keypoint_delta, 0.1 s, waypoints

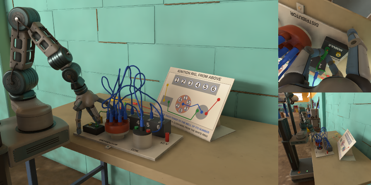R -211 464 1197, 32 93 20, -52 0 85, 7, tips 0 -14 157, 98 0 156, 0 12 157, -97 0 156. Base. Camera 529, -1 27 96, 100 2 0

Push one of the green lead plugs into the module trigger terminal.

R500503500494501505501501494t500509495i500500500m500483490 B500500500
